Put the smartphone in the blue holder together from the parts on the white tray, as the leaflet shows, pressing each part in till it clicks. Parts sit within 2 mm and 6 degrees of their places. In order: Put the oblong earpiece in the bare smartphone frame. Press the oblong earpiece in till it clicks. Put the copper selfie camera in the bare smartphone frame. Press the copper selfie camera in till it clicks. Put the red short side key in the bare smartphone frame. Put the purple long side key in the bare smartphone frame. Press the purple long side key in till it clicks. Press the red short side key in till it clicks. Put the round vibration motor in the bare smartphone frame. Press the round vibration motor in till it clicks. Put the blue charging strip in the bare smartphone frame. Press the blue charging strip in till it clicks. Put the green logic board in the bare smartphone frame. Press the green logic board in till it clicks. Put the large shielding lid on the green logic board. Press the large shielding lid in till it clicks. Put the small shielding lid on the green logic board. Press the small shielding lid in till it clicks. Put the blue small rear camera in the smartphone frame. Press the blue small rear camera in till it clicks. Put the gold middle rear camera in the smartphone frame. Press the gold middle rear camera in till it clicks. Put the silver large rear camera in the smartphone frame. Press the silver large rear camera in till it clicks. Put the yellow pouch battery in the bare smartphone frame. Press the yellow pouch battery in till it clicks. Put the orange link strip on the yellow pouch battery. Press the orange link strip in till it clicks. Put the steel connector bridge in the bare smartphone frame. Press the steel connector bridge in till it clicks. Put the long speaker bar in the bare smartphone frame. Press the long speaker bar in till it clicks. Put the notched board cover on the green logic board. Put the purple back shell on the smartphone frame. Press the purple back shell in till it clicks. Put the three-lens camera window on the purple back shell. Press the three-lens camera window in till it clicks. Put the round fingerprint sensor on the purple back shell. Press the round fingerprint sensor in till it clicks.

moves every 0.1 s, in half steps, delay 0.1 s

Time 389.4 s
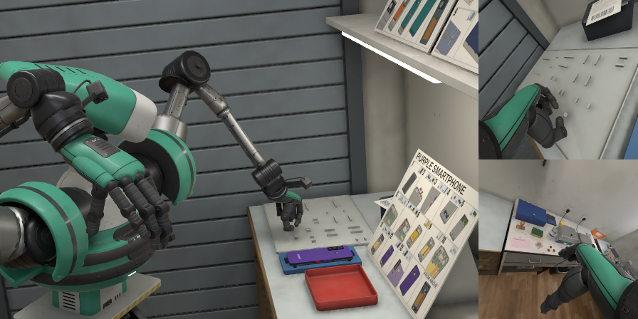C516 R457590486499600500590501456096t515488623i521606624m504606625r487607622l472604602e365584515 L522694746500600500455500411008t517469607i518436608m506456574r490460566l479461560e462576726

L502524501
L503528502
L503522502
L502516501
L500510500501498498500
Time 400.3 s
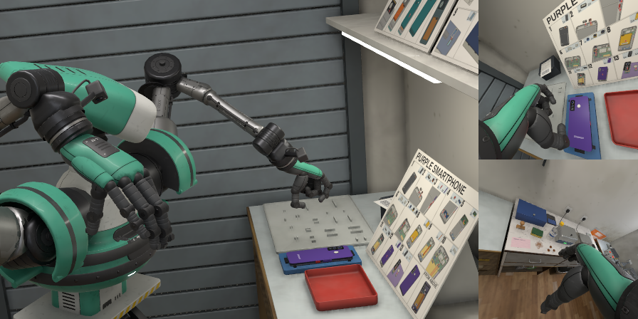C516 R457590486499600500590501456096t515488623i521606624m504606625r487607622l472604602e365584515 L532663701500600500418500443028t516483607i516423607m506457574r490460566l478461560e447578729

Ll501500500
hold
hold
hold
hold
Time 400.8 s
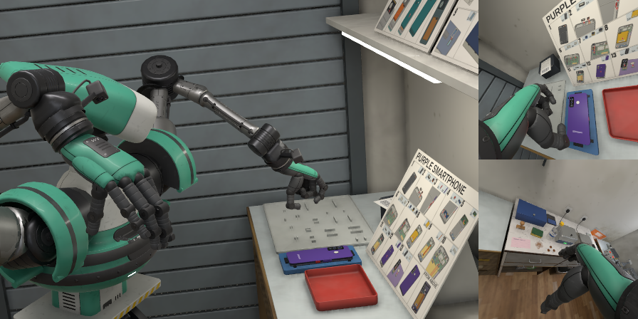C516 R457590486499600500590501456096t515488623i521606624m504606625r487607622l472604602e365584515 L530663700499600500418499443028t516483607i516423607m506457574r490460566l479461560e445579730

hold
hold
hold
hold
hold
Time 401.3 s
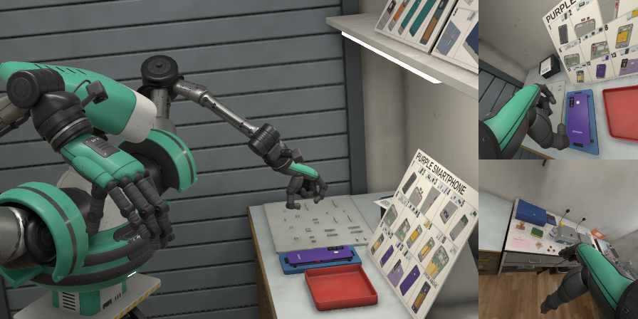C516 R457590486499600500590501456096t515488623i521606624m504606625r487607622l472604602e365584515 L530663700499600500418499443028t516483607i516423607m506457574r490460566l479461560e445579730

hold
hold
hold
hold
hold
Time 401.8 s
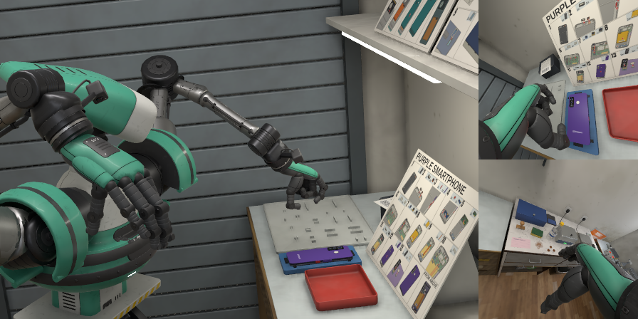C516 R457590486499600500590501456096t515488623i521606624m504606625r487607622l472604602e365584515 L530663700499600500418499443028t516483607i516423607m506457574r490460566l479461560e445579730

done
